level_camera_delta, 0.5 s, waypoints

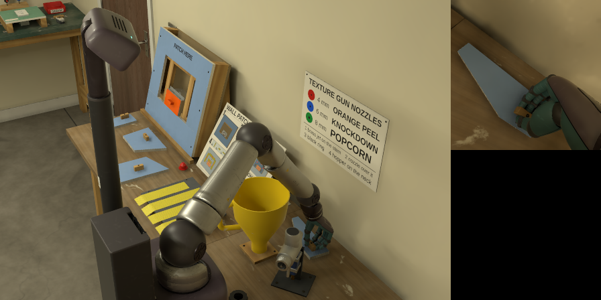R 303 1304 1490, -26 95 -14, 85 30 44, 10, tips 16 32 124, 21 57 125, 4 57 125, -12 55 122, -28 55 109. Base. Camera 1334, 0 53 85, 100 -1 0

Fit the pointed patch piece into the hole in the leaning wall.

R500458500500500500490t501521493i499489496m500493497r501496498l500499500 B500500500
